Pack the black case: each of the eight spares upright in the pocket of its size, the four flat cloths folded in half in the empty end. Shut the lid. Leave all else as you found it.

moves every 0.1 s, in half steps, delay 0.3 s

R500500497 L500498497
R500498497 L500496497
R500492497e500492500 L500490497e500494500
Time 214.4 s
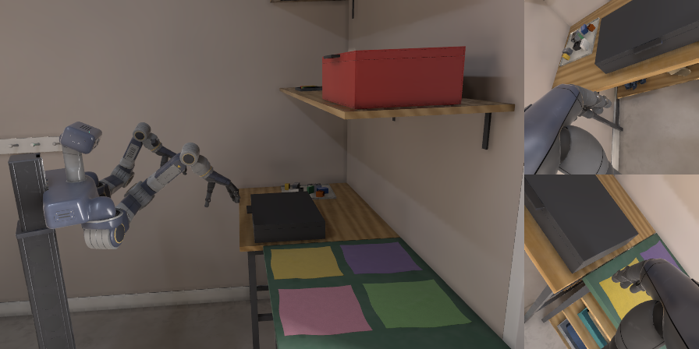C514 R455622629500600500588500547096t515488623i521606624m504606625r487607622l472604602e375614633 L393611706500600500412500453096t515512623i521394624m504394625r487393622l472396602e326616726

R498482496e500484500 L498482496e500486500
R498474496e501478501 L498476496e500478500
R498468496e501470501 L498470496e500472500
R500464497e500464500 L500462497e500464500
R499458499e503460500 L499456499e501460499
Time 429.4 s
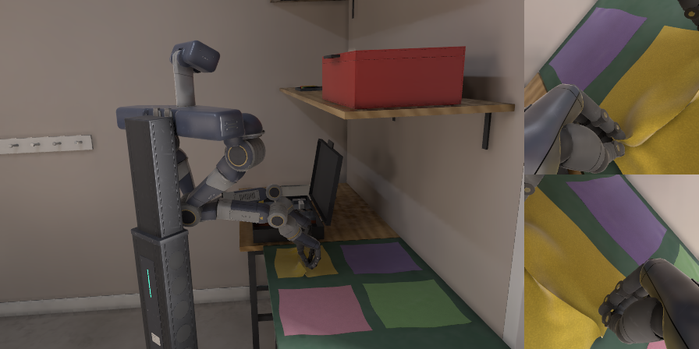C514 R535670586500600500596500530000t514545623i521552626m504550625r488550622l472552610e434612579 L534670632500600500403500526000t514463625i522450626m504451627r488453622l472451609e433630636

Rt501501499i499496499m500499500
Rt500496501i498501501m500500501
Rt500496500
hold
Rt500498500m499501500
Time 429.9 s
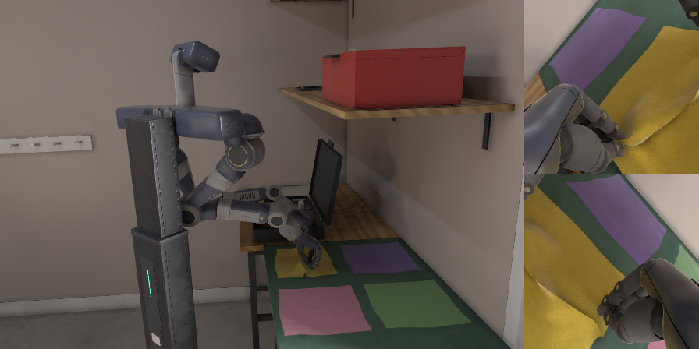C514 R535670586500600500595500530000t514548622i523551626m503550625r488551622l472552610e434612579 L534670632500600500403500526000t514462625i521450626m504451627r488453622l472451609e433630636

Rt500499500
hold
hold
hold
hold
hold
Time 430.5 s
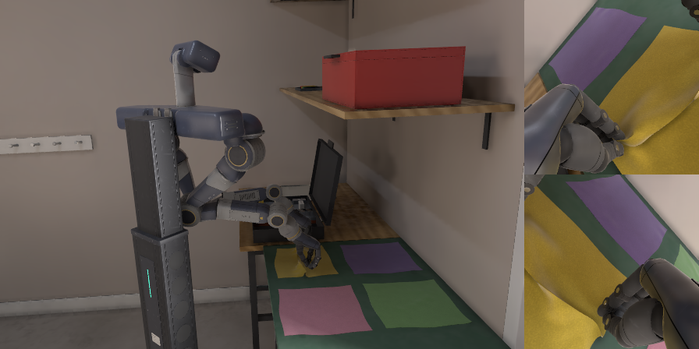C514 R535670586500600500595500530000t513544622i522550626m503551626r488551622l472552610e434612579 L534670632500600500403500526000t513462625i521450626m504450627r488453622l472451609e433630636

Rm501499500
hold
hold
Ri501501500m500499499 Lt510455473
hold
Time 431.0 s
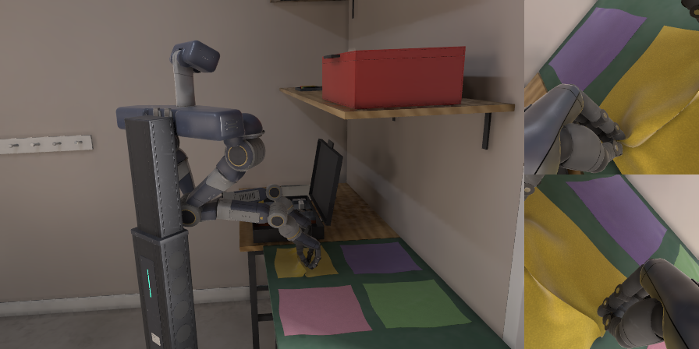C514 R535670586500600500595500530000t513544622i522550625m503551626r488551622l472552610e434612579 L534670632500600500403500526000t512461624i521450626m504449628r488453622l472451609e433630636

Lm502519489
hold
Ri500503501
hold
hold
Lt515460475i497518489
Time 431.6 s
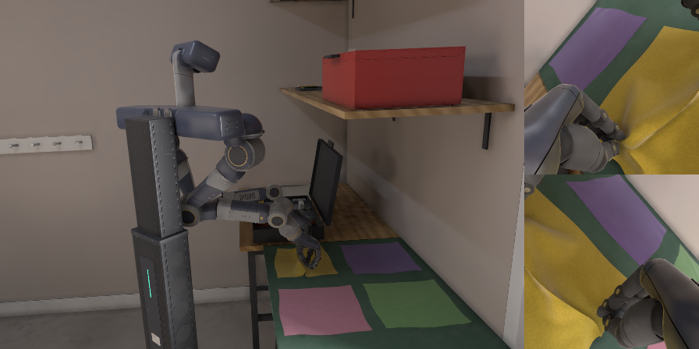C514 R535670586500600500595500530000t512543622i523548625m503551626r488551622l472552610e434612579 L534671632500600500403500526000t508459623i522450626m503446629r488453622l472451609e433630636

hold
Lt514465477i499509494
Lt513468479
hold
hold
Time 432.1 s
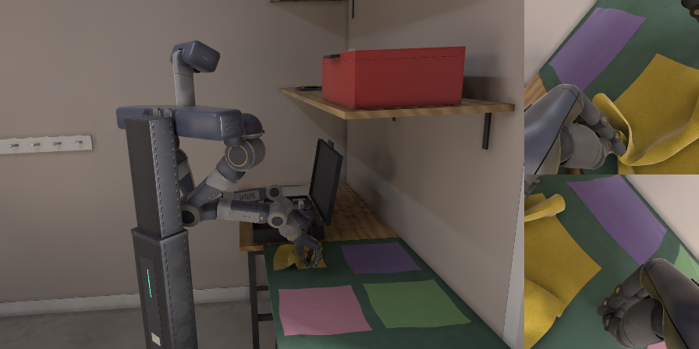C514 R535670586500600500595500530000t513544622i523550626m503551626r488551622l472552610e434612579 L534671632500600500403500526000t508449620i519466618m502442630r488452622l472451609e433630636

Rm501499499
Lt512469480
L499504499t511480488i500500499m503516491r499495501l499494501
L499510499t508509502i502477507m502497495r499485501l497483502
L499512499t505533505i503457508m502483497r499467501l499470501
L499512499t503542506i503458507m501479496r500474500l502471499
L499510499t505541504i501473503m501481498r501485499l503481498
L497506500t503518500i499487499r501492498l502491498
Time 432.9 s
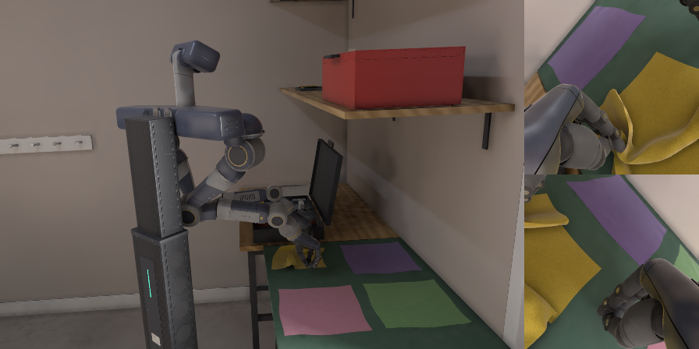C514 R535670586500600500595500530000t513544622i523550626m504551625r488551622l472552610e434612579 L534672632500600500403500526000t510448618i520458621m503439628r487443623l470440611e433630636

Lt502505499r501495499
Lt500499500m500499500
hold
hold
hold
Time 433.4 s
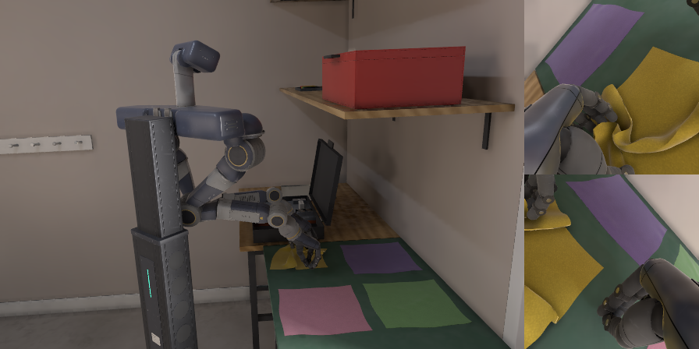C514 R535670586500600500595500530000t513544622i523550626m504551625r488551622l472552610e434612579 L534674632500600500403500526057t515490624i521418626m504418625r487418622l472415609e433631636

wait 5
L499494499
L499488499
L499478499
L499468499
L500460500
L499456499
L499458499
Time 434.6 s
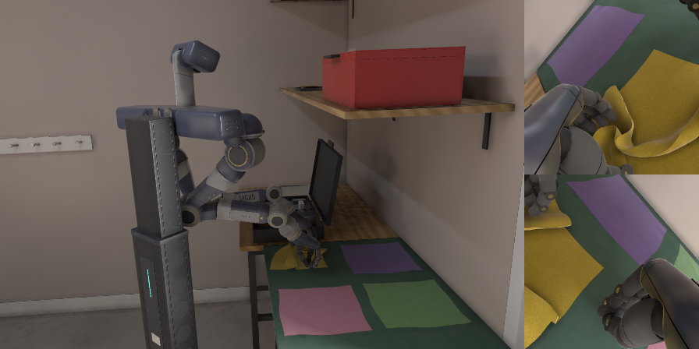C514 R535670586500600500595500530000t513544622i523550626m504551625r488551622l472552610e434612579 L534672632500600500403500526056t515489624i521418626m504418625r488417622l472415609e433630636

L499464499
L499474499
L497482500
hold
L500496500
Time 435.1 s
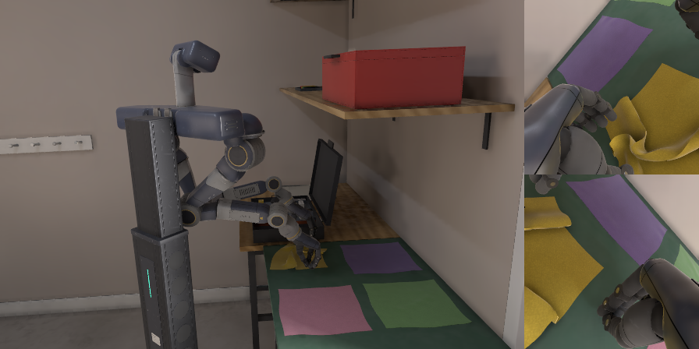C514 R535670586500600500595500530000t513544622i523550626m504551625r488551622l472552610e434612579 L534661632500600500403500526056t515489624i521417626m504418625r488417622l472415609e435630637

hold
hold
R509498511 L487502505t500497500i500502500m500502500r500502500l500503500
R520498523501500499500 L477504514t500488500i500511500m500511500r500511500l500511500
R526500531e523516516 L469508523500500497500t500487500i500512500m500512500r500512500l500512500
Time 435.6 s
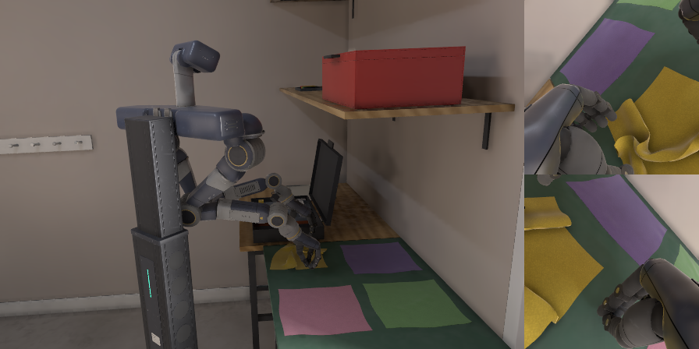C514 R535670586500600500595500530000t513544622i523550626m504551625r488551622l472552610e434612579 L534659632500600500403500526056t515489624i521417626m504418625r488417622l472415609e436629637

R530500538 L463512526t500489500i500512500m500512500r500512500l500512500
R530500538500500497500 L463516526t500490500i500513500m500512500r500512500l500512500
R529500534 L467518521t500491500i500506500m500510500r500508500l500505500
R525502528 L471520517500500497500t500492500i500507500m500505500r500506500l501506500
R523504526501500499500 L475522515t500496500m500503500r500503500
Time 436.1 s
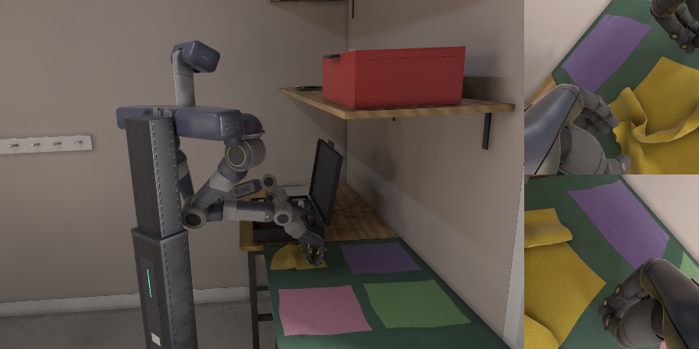C514 R540670593500600500596500530000t513544622i523550626m504551625r488551622l472552610e439616582 L528661637501600500403501525033t515477624i521429626m504429625r488429622l472427609e430632637

R518504522503500497500 L479522514t500500499
R512504516e512504508 L485524511t501493498i500506498m500504499
R508506512 L490526505499500499500t500499500i500501500m500501500
R506508508501500499500 L493528502i500499500
R503512503 L496528502
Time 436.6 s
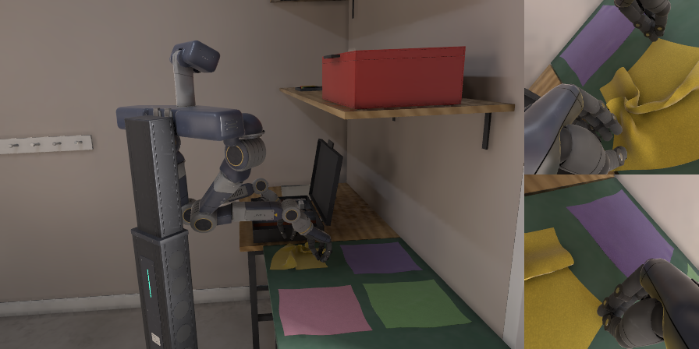C514 R547671601502600501596498530000t513544622i523550626m504551625r488551622l472552610e445620583 L521666642503600500403503526014t515468624i521439626m504439626r488438622l473437609e422634636

R500514500 L497526500
R499514499 L499520499
R499514499 L500514497
R499508499 L500506497501500499500
R499502499 L499502499
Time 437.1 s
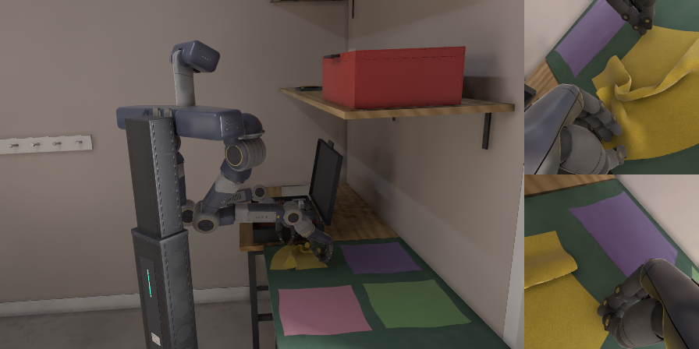C514 R549674603503600501595497530000t513544622i523550626m504551625r488551622l472552610e447621583 L520674643503600499403503526012t515467624i521440625m504440625r488439622l473437609e420634635

hold
hold
L499500499
R499502499 L499504499
L499506499
L499506499
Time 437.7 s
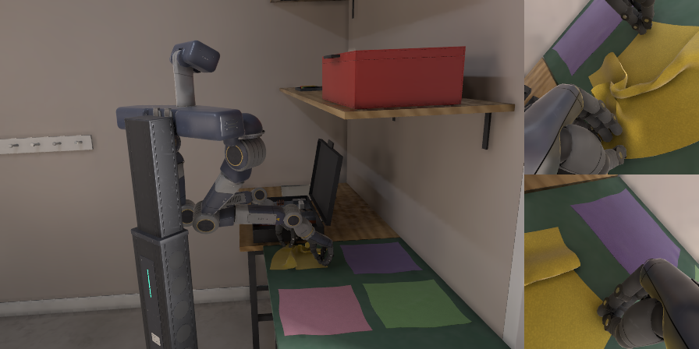C514 R549676603503600501595497530000t513544622i523550626m504551625r488551622l472552610e447621583 L520676643504600499403504526012t515467624i521440625m504440625r488439622l473437609e419634635

R499500499i500501500 L499506499
R499502499
R500502500 L499508499
R500502500
R503502497t501508497i500494498m500494499r500496500l500497500 L496506496
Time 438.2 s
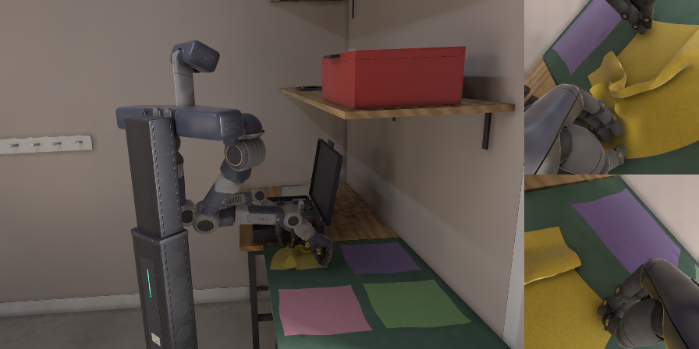C514 R549677603503600501595497530000t513544622i523550625m504551625r488551622l472552610e447621583 L520677643504600499403504525012t515467624i521440625m504440625r488439622l473437609e419634635

R505502491t504524488i498485493m501490496 L493506493
R511502485t507538477i496478487m501486493 L488506489
R513502480t508538476i497477487m502487493 L485506484
R516504477 L482506478
R517504475500500500500t509536477i498479488 L479506478
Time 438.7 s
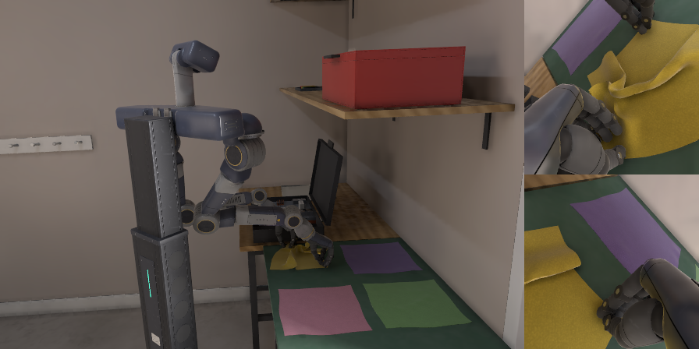C514 R550677602503600501595497530000t512545622i522547625m503548625r487548622l472550610e447621582 L520677643504600499403504525011t514466624i521440625m504440625r488439622l473437609e419634634

R519504474 L479508478t502503502
R520502475 L479508478
R520502475t509536477i497479487 L478508477t503505502
R519502474 L478508477
R519504474 L478510477t504507502
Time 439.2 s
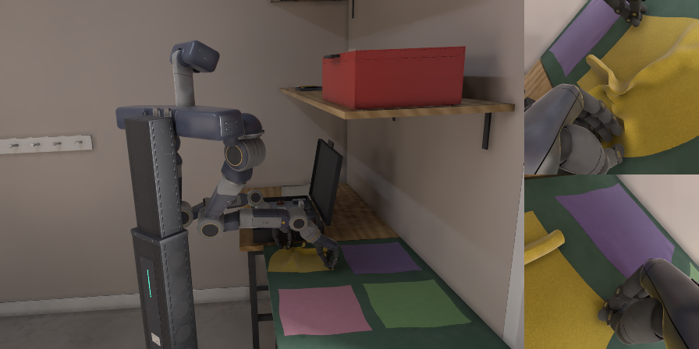C514 R554677597503600501595496530000t512548621i521545624m503550626r488547622l472549610e452625579 L516677639504600500403504525009t513464624i521439625m504440625r488439622l473437609e414635633

R517504475i497479488 L479508478
R514504478 L481508480t504508501
R513504480 L482508481t504508501
R512504484 L485508484
R509504487 L488506486t503507501
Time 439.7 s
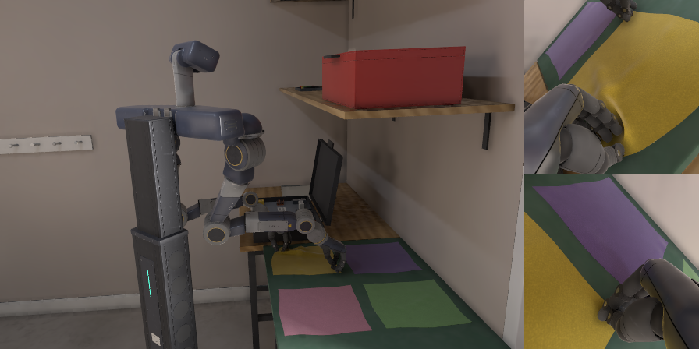C514 R560677590503600501595496530000t512549622i521545624m503550626r488547622l472549610e457628576 L511677634504600500403504525009t514464624i521439625m504440625r488439622l473437609e409636631

R504504490 L490506491
R500504494
hold
Lt501504502
Lt499498499i500503499m500501499r500507500l500507500
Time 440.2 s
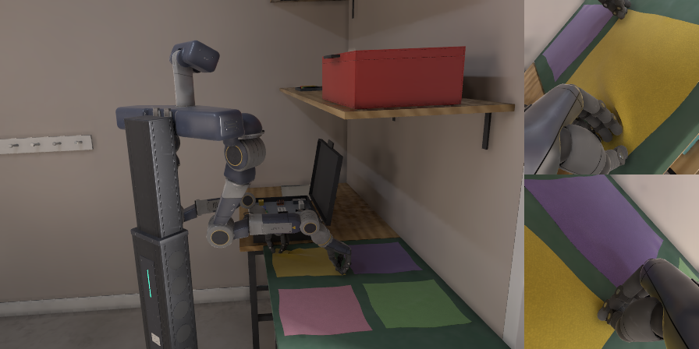C514 R563677587503600502595496530000t512549622i521545624m503550626r488547622l472549610e460630574 L509677631504600500403504525013t517468624i521439625m504440625r488439622l473437609e406636630

Lt499491497i500506498m500503498
Lt500486496i499508498m500505499
R499494499t507524486i498488494m501493495r499507501l498505501 L499496499t500495498i500500499m500499500r499497500l499497501
R497480497t504493501i500511502m499514500r499518502l497519502 L499480499t499515502i500484502m500485502r499486501l498484502
R491462498t503467503i501533502m500532501r498533501l499530501 L506464500t499530503i500473502m500474501r500475500l499478501
R480452498t503463504i500537501m501527500r500530499l502530499 L511456499t499529502i500475501r501480500l501478499
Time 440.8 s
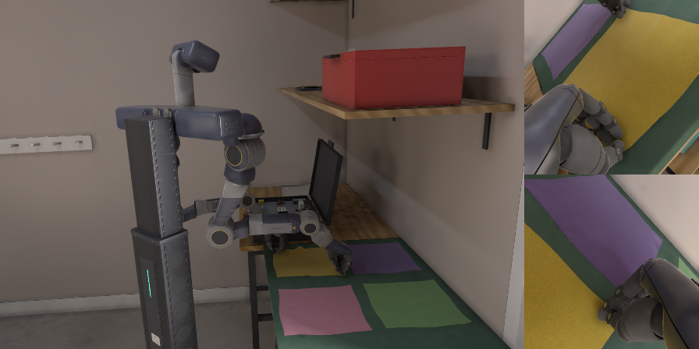C514 R563677587503600501595497530000t512549622i521545624m503550626r488547622l472549610e460630573 L508677631504600499403504526000t516458622i521446624m504444624r488445622l473443609e406636630

R467452500t502466502i499524500m502519499r501519498 L523456502m500486500l501485498
R455458502i499512499m501508498r502509498l502509498 L536458505t500508500r500492499l501491498
R450468501e455474526 L541466505r500494499
R450478501499496501500e456472525 L543474506499498501500
R448486501497494503500 L543482506500494503500
